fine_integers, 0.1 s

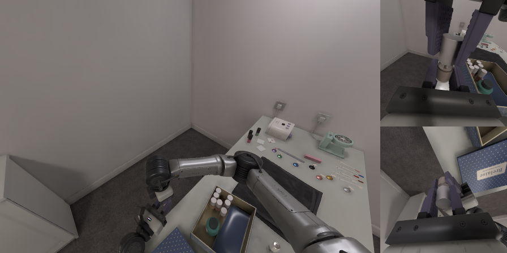R 490 -110 232, 1 0 -100, -100 6 -1, 27. L 492 -113 179, 37 -93 0, -93 -37 -1, 26. Base. Camera 230 -51 768, 64 -46 -61, -58 -81 0
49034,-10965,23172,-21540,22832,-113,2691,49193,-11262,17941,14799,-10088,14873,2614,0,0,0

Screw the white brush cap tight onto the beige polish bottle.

49035,-10966,23072,-21568,22808,-97,3691,49201,-11261,17981,14793,-10058,14875,2034,0,0,0
